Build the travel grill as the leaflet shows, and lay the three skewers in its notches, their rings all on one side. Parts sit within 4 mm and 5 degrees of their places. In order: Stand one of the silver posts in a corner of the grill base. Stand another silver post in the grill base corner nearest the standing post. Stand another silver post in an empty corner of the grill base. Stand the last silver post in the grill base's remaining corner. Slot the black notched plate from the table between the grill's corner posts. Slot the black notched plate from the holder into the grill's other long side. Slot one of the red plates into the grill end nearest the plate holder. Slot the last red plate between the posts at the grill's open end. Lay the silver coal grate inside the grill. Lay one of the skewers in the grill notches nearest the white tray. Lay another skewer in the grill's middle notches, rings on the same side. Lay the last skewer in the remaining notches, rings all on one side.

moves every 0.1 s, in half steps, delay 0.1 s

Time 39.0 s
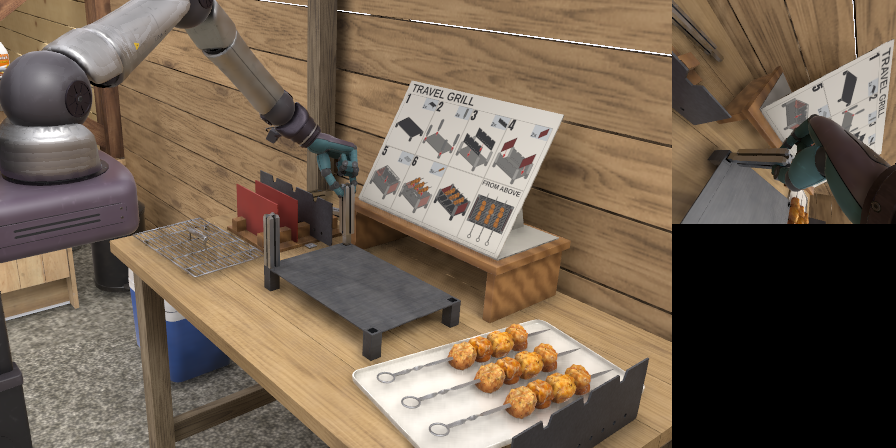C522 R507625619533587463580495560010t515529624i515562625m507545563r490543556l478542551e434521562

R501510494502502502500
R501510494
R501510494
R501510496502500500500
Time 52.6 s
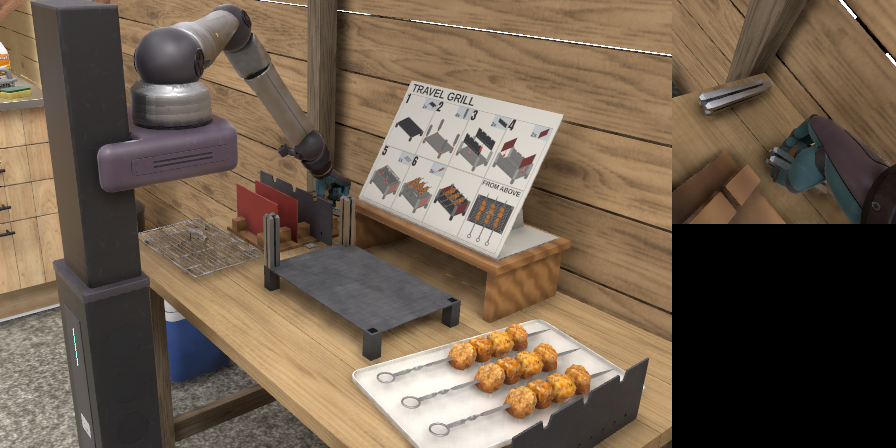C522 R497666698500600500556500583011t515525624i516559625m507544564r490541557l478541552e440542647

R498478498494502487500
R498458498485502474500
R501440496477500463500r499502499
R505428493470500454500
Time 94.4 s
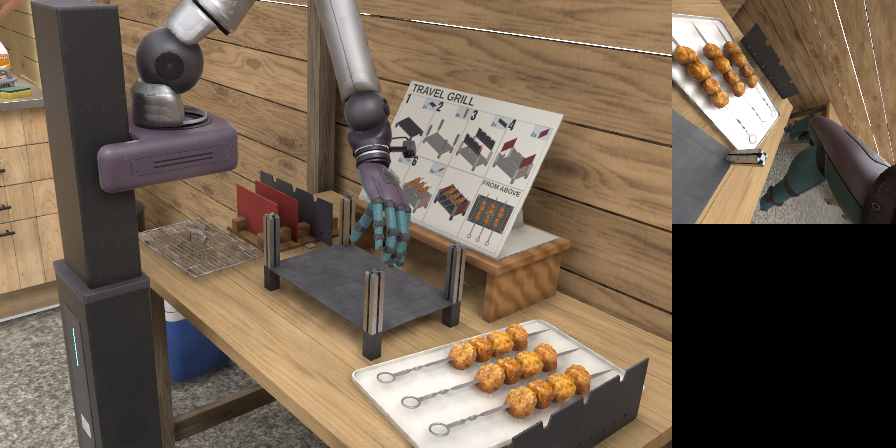C522 R518617522471594481559502419096t515488623i521604625m504603626r488604622l471599605e487485573

Rm500502500 B493491500
B483479500
Rl501500500 B474467500
B470461500
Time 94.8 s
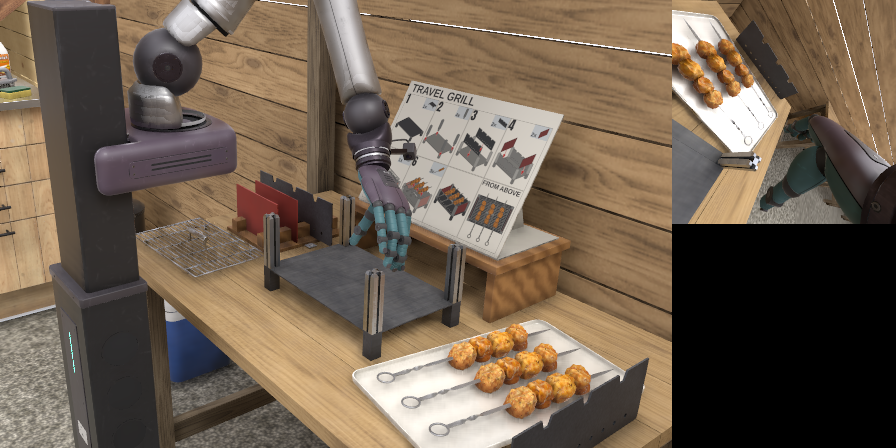C522 R518617515471594480559501419096t515488623i521604625m504607625r487607621l472605602e487485568

B471462501
B476469501
Rl499500500 B485481500
hold
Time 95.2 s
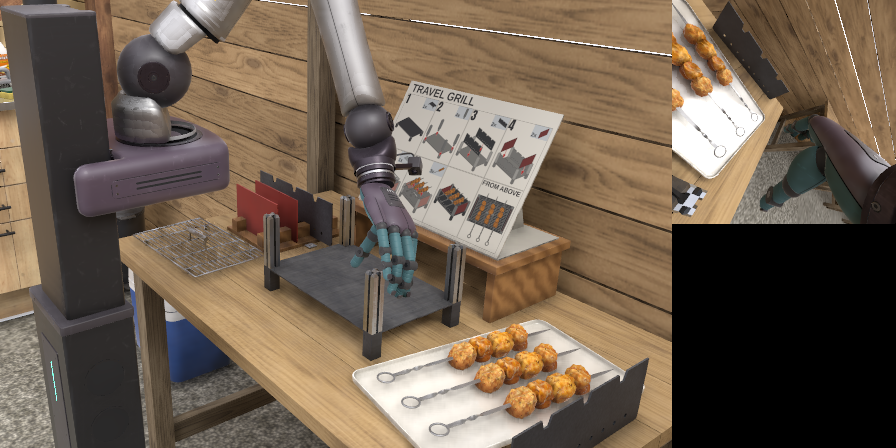C522 R518617493471594481559502419096t515488623i521604625m504607625r487607621l472604602e487485545

hold
hold
hold
Rl501500500
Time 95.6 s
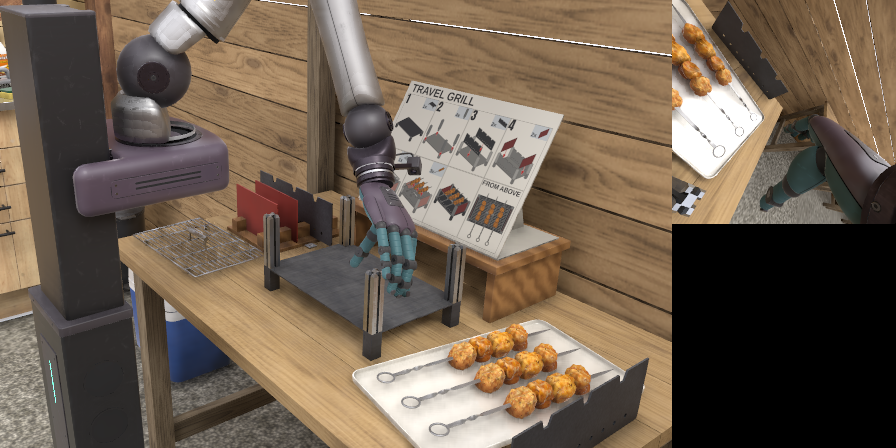C522 R518617496471594480559502419096t515488623i521604625m504607625r487607621l471604602e487485546

hold
R498498498
hold
hold
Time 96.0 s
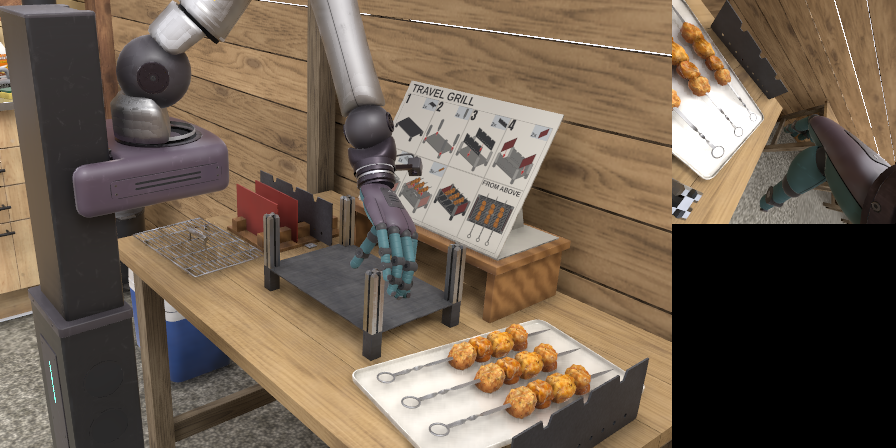C522 R518617495471594481559502419096t515488623i521604625m504607625r487607621l472604602e487485545

R524502485503498496500t500502501i500497501m500497500r500497500l500499501
R553504469503494492500t500511502i500488501m500488500r500487500l500491505
R583508451506492489500t500512502
R603508441508490487500t500513501i500490500m500488500r500488500l500492504
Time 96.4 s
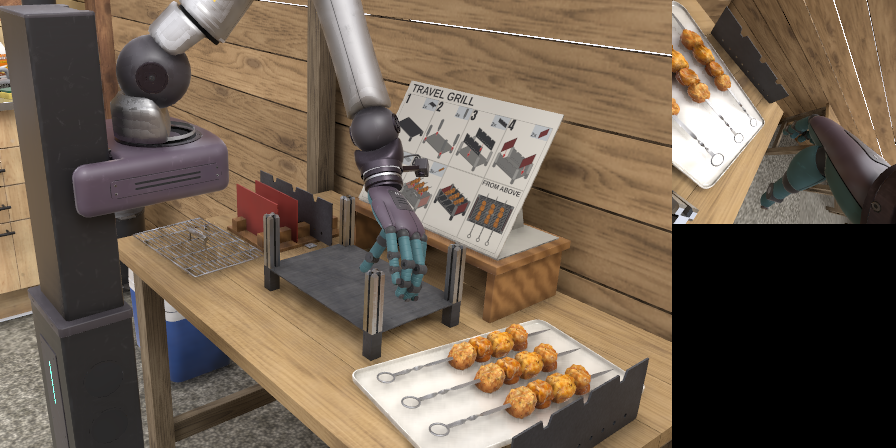C522 R523617492474595481561501420090t515493624i521596626m504599625r487599622l472600605e488486544

R612510436508488485500t500508500i500492499m500488500r500487500l500490503
R616508433508488483500i500490500m500488500r500487500l500489502
R616508433508488483500t500503498i500490500m500488500r500488500l500488501
R618508433508488483500t500508499i500489500m500488500r500488500l500487500
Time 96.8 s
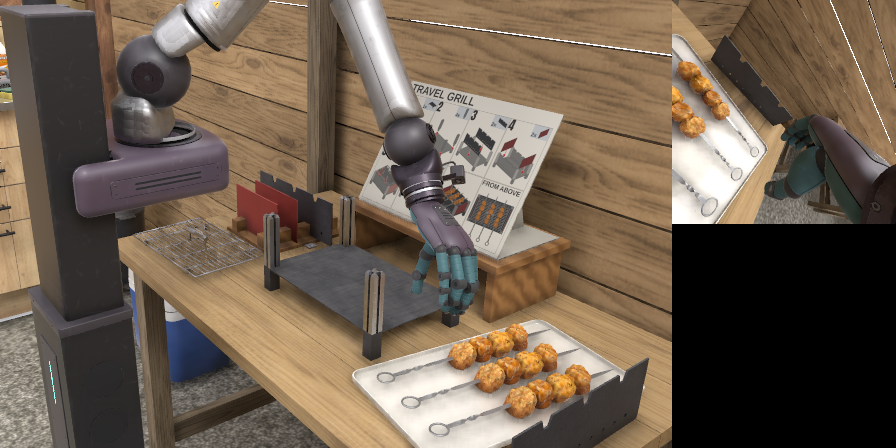C522 R542619482482597484566500424065t515504625i521584626m504584625r487583621l472586609e494491536

R618508433508488483500t500510500i500489500m500488500r500488500l500487500e530546425
R618508433508488483500t500511500i500489500m500489500r500495500l500494500e526548415
R618510433510488483500t500511500i500494500m500495500r500495500l500495500e519552404
R618510433510488483500t500511500i500496500m500497500
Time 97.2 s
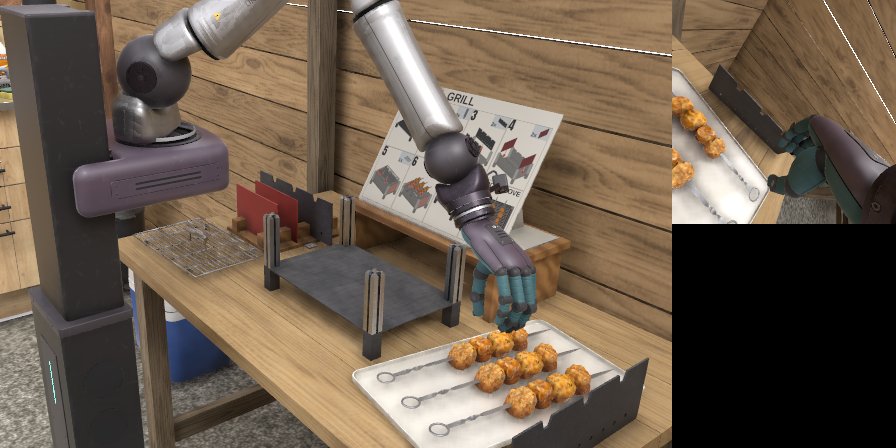C522 R562621471492599488570498429040t515515625i521571626m504570626r487572621l472573609e499498523

R614508437508488485500t500501500i500497500m500498500
R609508440508488485500t500505499i500495499m500497499
R596512446506490485500t500502499i500499499m500499499
R581520452506492487500t500509499i500497499m500499499
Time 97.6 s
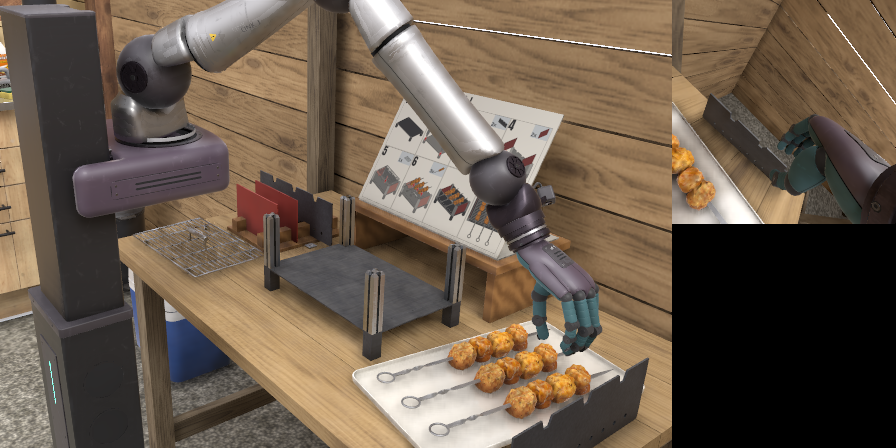C522 R581623461500600493575495434030t515522624i521566625m504567625r487569621l472571609e500508504

R555532467t500501500i500502500m500501500
R529544482503498494500t500504499i500498499m500499500
R511546493t500498501i500503501m500501501
R502540500t500499501
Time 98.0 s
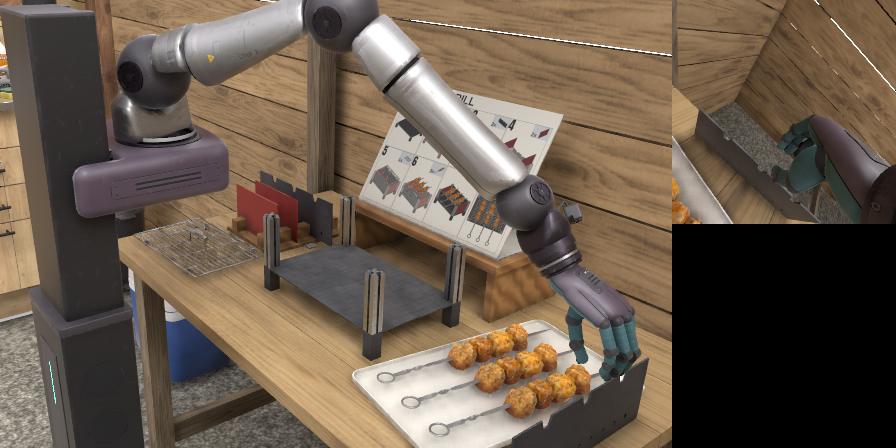C522 R591630455505600496576493436025t515527623i521566625m504567625r487569621l472571609e501522494

hold
R498512502
hold
hold
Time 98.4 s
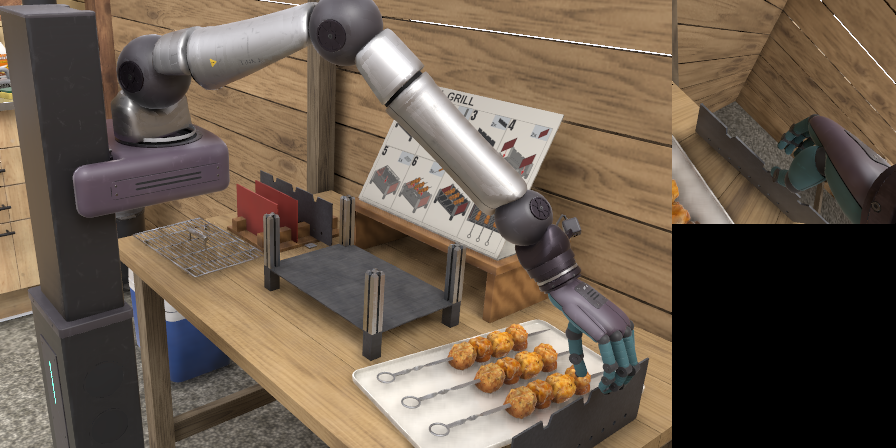C522 R591633455505600496576493436028t515525625i521568626m504568625r487569621l472571609e502524494

hold
hold
R492524503e510514514
R487548506500498500500e519530523
R487566506
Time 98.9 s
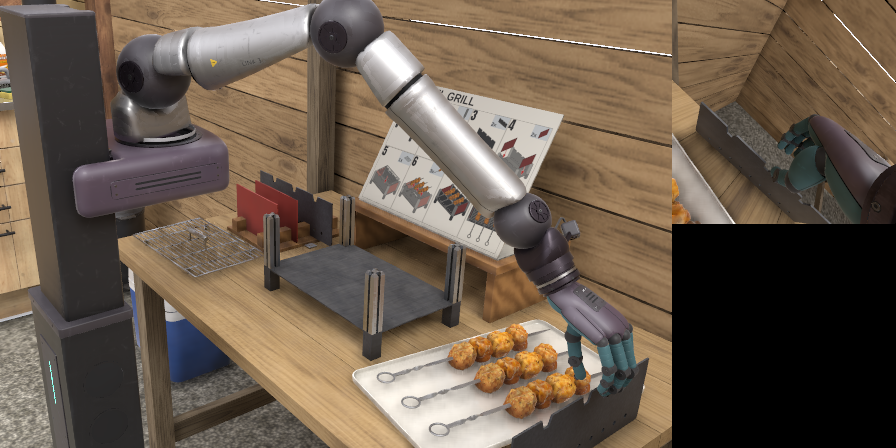C522 R590637456505600496577493436028t515525625i521568626m504568625r487569621l472571609e504526496

R491564505
R494554501
R494542501
R496524501
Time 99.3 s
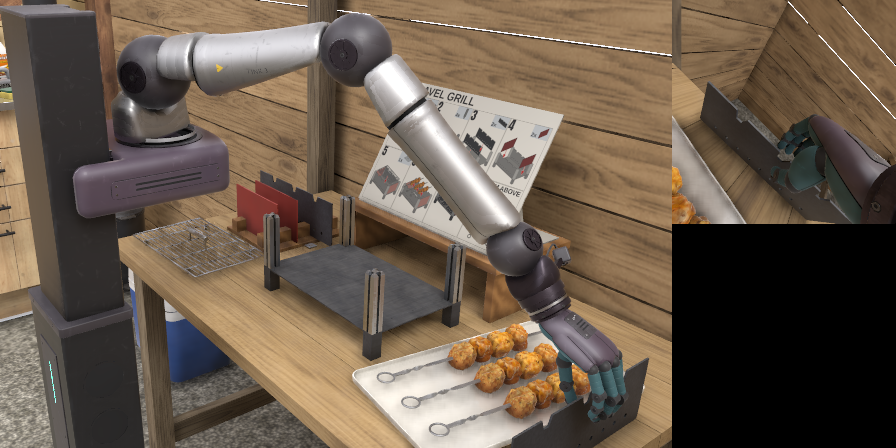C522 R589647456505600496577493436028t515525625i521568626m504568625r487569621l472571609e506534498

hold
hold
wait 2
R498500500t500506500i500494500m500495500r500495500l500495500
R498500500500502500500
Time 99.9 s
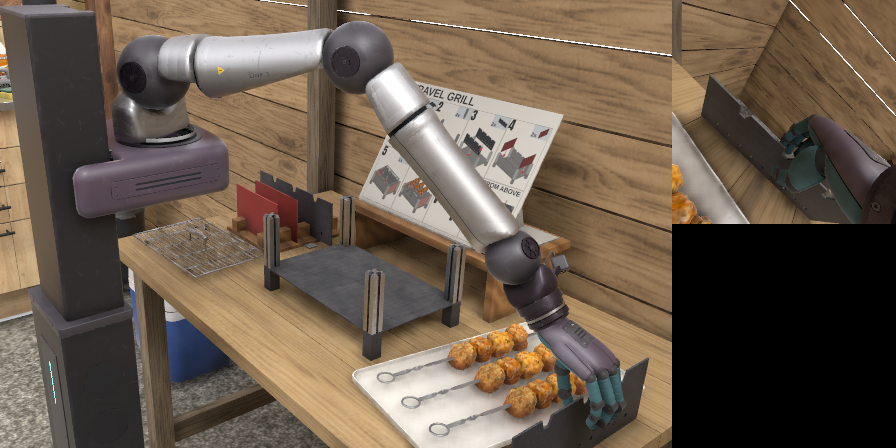C522 R589648456505600496577493437028t515525625i521568626m504568625r487569621l472571609e507535499

Ri500493500m500494500r500495500l500495500
R498500502t500505500i500493500m500494500r500495500l500495500
R498500502t500505500i500493500m500495500r500495500l500495500
Ri500493500m500494500r500495500l501495500
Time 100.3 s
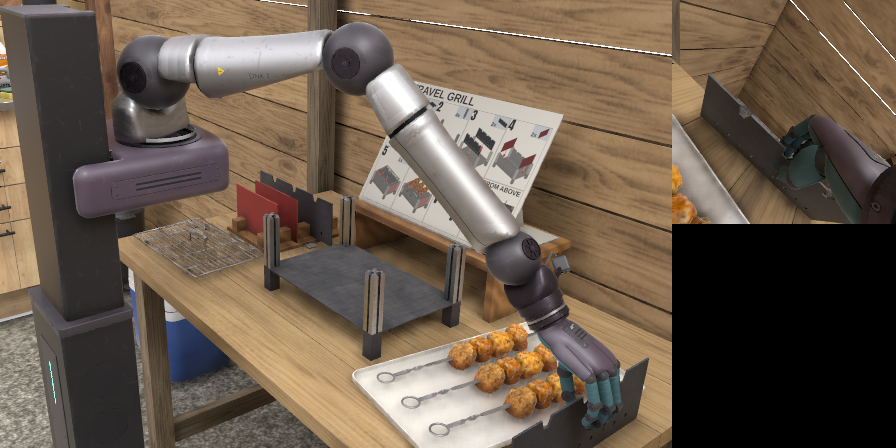C522 R589649456505600496576493436012t515532625i521559626m504560626r487562622l472564609e507535499

R496500499t500505500i500493500m500494500r500495500l501495500
R496500499t500505500i500494500m500494500r500495500l500495500
Rt500505500m500494500r500495500l500495500
R498502502t500508497i499493497m500498498r500491500l500491500
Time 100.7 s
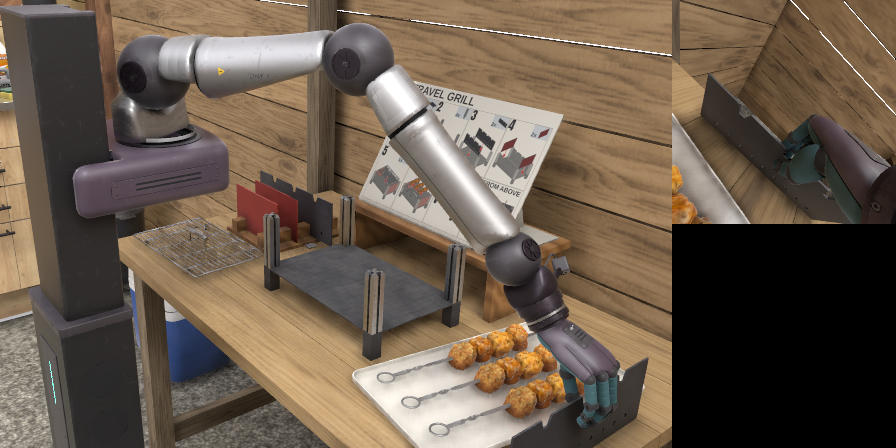C522 R589649456505600496576493436002t515537625i521554627m504553626r487556622l472557609e507536499

Rt502522490i498485494m500496497r500492500
Rt504535481i498478489m501493495
Rt505536479i498476487m501492495
Rt505535480i499473487m501491495r502494497
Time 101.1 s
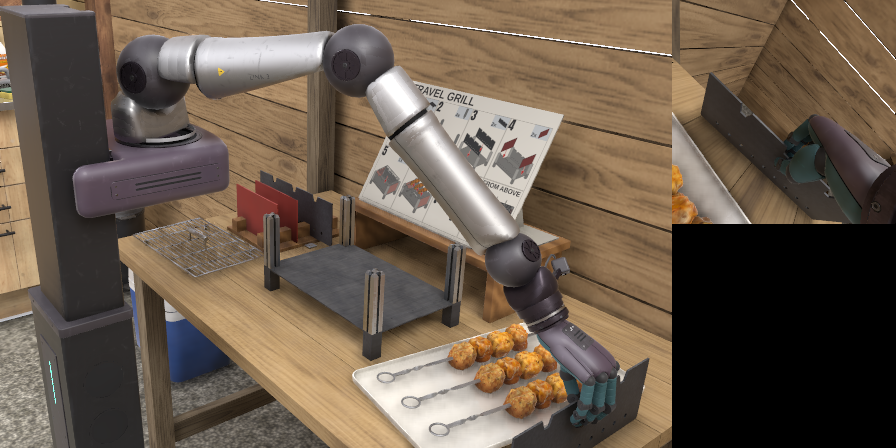C522 R589649456505600496576493436000t515540624i520553626m504551624r487548622l472550609e507536499

Rr502493496
Rt504534481
Rr501495497
hold
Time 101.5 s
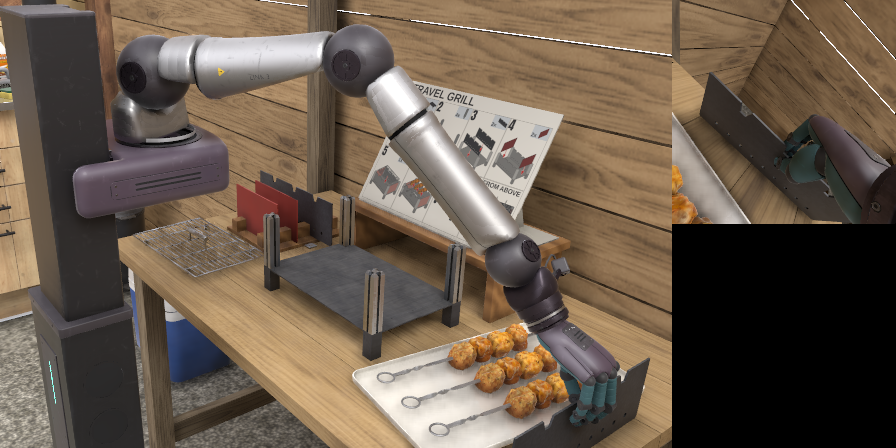C522 R589649456505600496576493436000t516541623i521553626m505551624r488547622l472549609e507536499

R496482499
R496450499
R496410501
R495372503498498498500
R488360515498494498500e466388495
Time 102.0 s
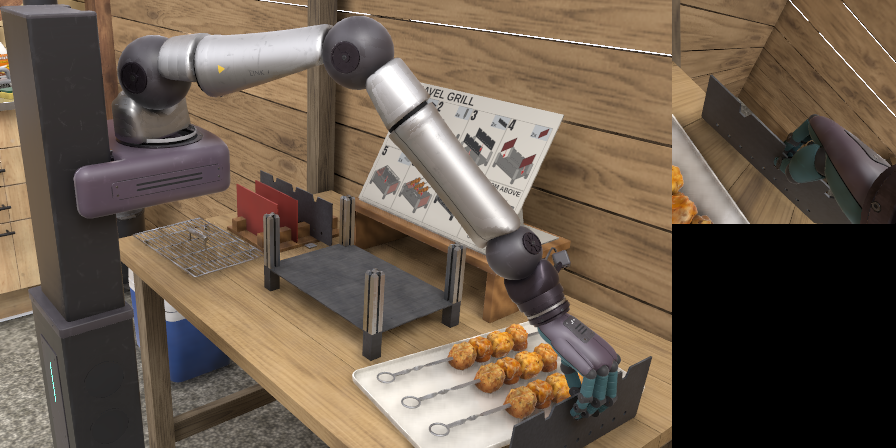C522 R589642456505600496576493436000t516540624i521553626m505551624r488547621l472549609e505527498

R482374532500488500500t503535480m500493496r500497498e467394506
R475392547500484500500e466402512
R470408560500480500500
R464418570500476500500
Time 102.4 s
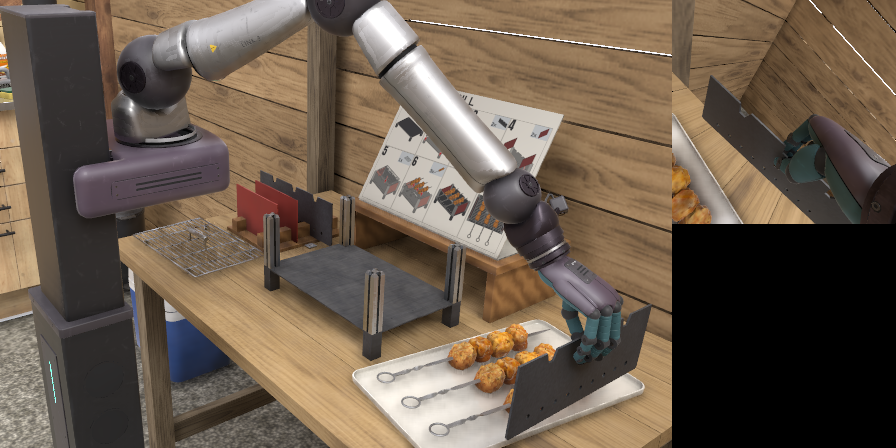C522 R587624460506600495580493440000t516540624i521553626m505551624r488547621l472549609e501513500

R461428577500474500500
R459434581500472500500
R458440583500470500500
R453442591500468500500
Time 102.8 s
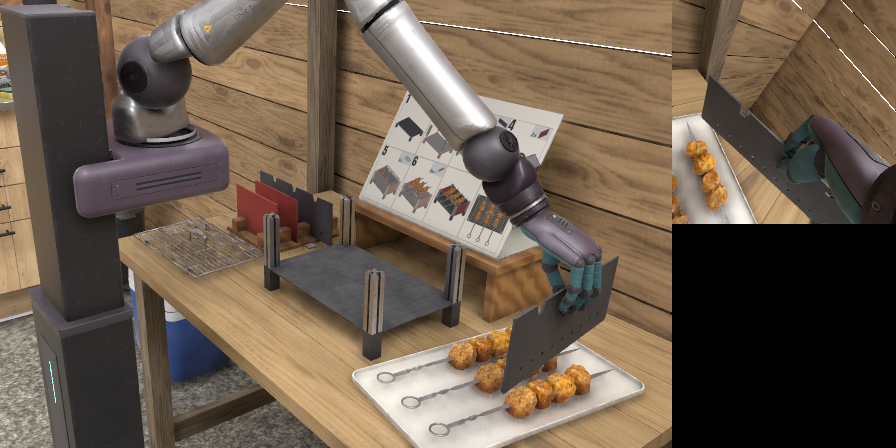C522 R582612472507600496587492452000t516540624i521553626m505551624r487547621l472549609e495499505

R450442602500464500500
R444444614500462500500
R439448621498460502500
R437456625500458502500e456446569
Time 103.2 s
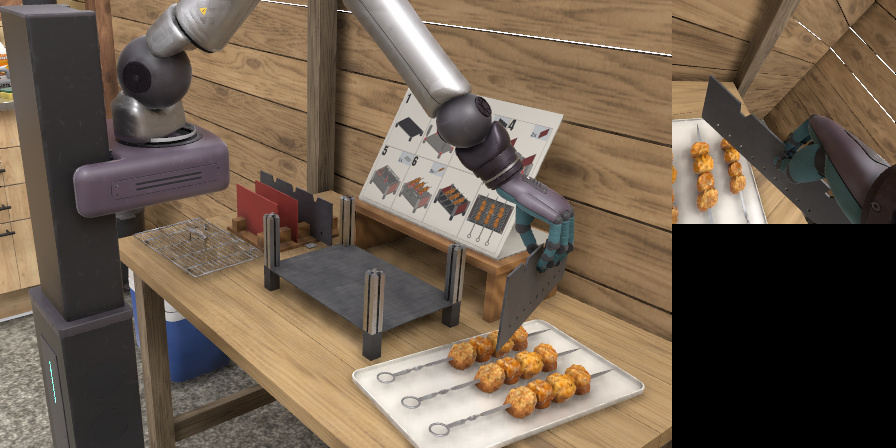C522 R576603488508600497595492470000t516540624i521553626m505551624r487547621l472549609e489488516

R436464627500456500500e454452556
R434472626500456500500e455460546
R436480627500456500500e458466543
R436484629498454500500e461470537
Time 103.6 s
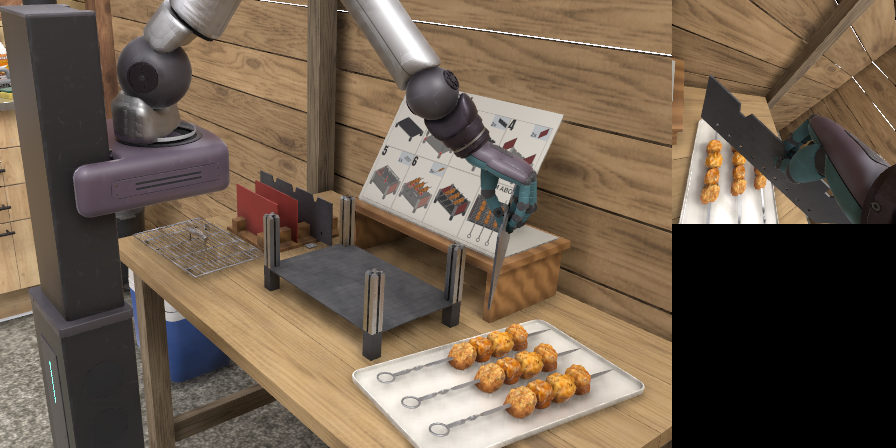C522 R566597509508600498599492494000t516540624i521553626m505551624r487547621l472549609e482479528

R436490631498454502500t502535480i498473486m499493497e465476536
R436494631500454502500e469480532
R438498631500454502500e474486531
R438500631500454500500e478488529
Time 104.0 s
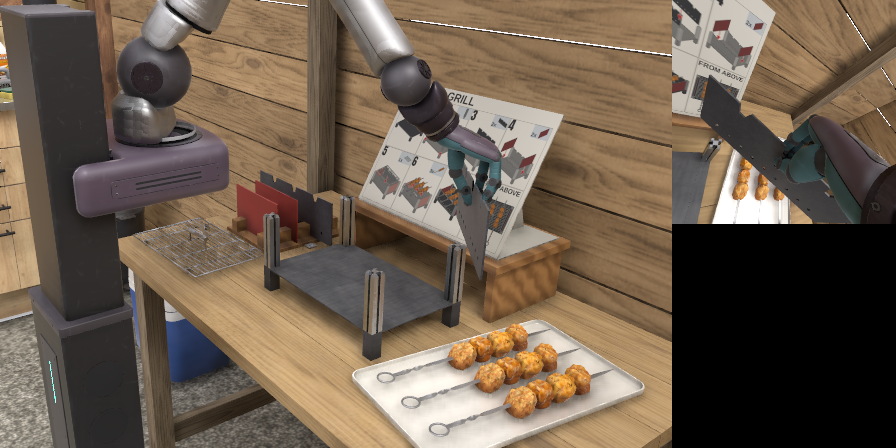C522 R557596530508600499598493520000t516540624i521553626m504550624r487547621l472549609e476475535

R438500631500454500500m501494497e480490528
R438500629500456500500e482492528
R438496627500456500500e481494524
R441494623500456500500e483494522
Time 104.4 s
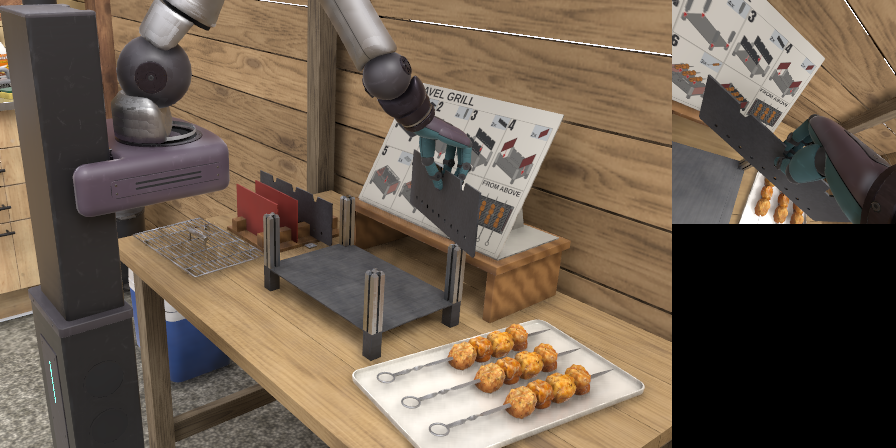C522 R547597552508600501589493545000t516540624i521553626m503551624r487548621l472549609e473473540

R442494615498458500500e485496520
R447496606498462500500e489500519
R455502593500468500500
R461506576500474500500
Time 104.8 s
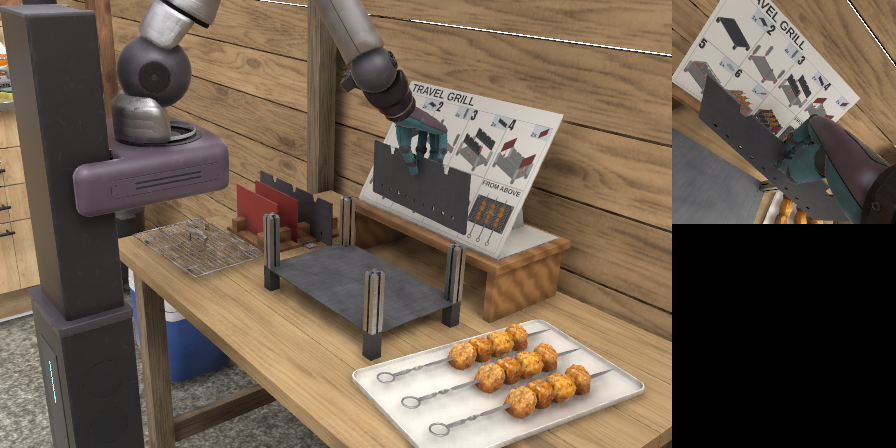C522 R538597572508600502576493565000t516540624i521553626m503551625r487548621l472549609e470472544

R470508560500478500500
R476510545500484500500
R484514530500488500500
R489514519
